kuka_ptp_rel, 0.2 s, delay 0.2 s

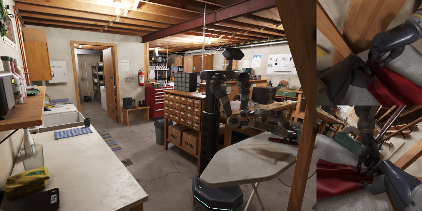R joints -2 36 -40 50 87 -44 -79, 530 142 51, 12 45 -88, 23 85 47, 6, tips 15 32 124, 16 62 126, 6 44 74, -10 40 66, -22 40 59. L joints 54 13 -51 89 34 -60 -6, 511 183 46, 0 -34 -94, -100 8 -3, 0, tips 16 -35 124, 16 -58 126, 6 -44 74, -10 -40 66, -21 -39 60. Torso joints 701. Base. Camera 917 -1456 630, -78 58 -21, 60 80 -1

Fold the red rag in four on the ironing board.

R: PTP_REL {A1 -0.18, A2 0.08, A3 0.14, A4 -0.45, A5 0.29, A6 0.03, A7 -0.41}
R: GRIP(9.3)
R: SET_thumb({thumb_x -0.4, thumb_y -3.2, thumb_z 1.2})
L: PTP_REL {A1 -0.08, A2 0.12, A3 0.00, A4 -0.11, A5 0.06, A6 0.03, A7 0.07}
L: GRIP(1.4)
L: SET_thumb({thumb_x -1.3, thumb_y 0.9, thumb_z 0.0})
